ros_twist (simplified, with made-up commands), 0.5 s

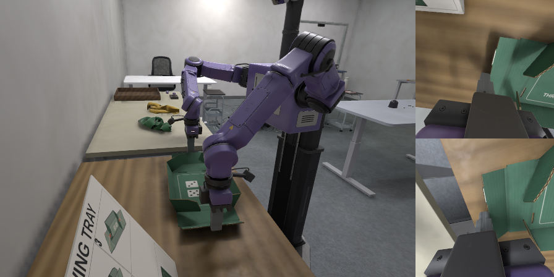R 439 -93 47, 0 -4 -100, 22 98 -4, 0. L 544 390 47, 1 4 -100, -21 -98 -4, 0. Base. Camera 789 846 495, -39 -85 -36, -91 40 4

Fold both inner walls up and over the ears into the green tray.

right_twist: {linear: {x: 0.013, y: 0.057, z: 0.025}, angular: {x: 0.05, y: -0.02, z: 0.00}}
right_gripper: {position: 0.000}
left_twist: {linear: {x: -0.013, y: -0.056, z: 0.025}, angular: {x: -0.04, y: 0.01, z: 0.00}}
left_gripper: {position: 0.000}
cmd_vel: {linear: {x: 0.000, y: 0.000}, angular: {z: 0.000}}
